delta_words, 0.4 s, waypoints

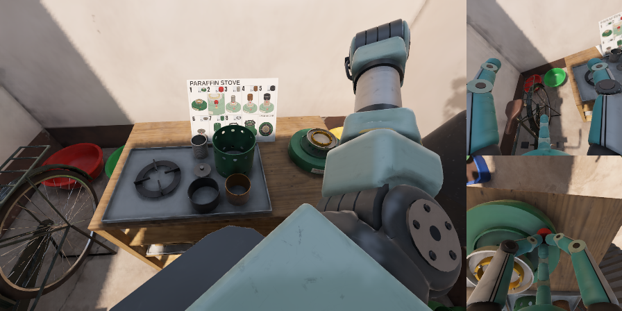R 466 569 519, 1 100 -1, -38 0 -93, 7, tips 0 -12 147, 11 5 147, -10 4 147. L -523 123 83, -23 35 91, 96 -5 26, 142, tips 0 82 147, 71 -41 147, -71 -41 147. Base. Head -38 49. Camera 1516, 0 75 66, 100 0 0

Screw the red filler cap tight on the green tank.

R left 2 down 4 away 1 cw 4t500502499i499501500m498501500 L right 1 away 1 B500500500 E500500
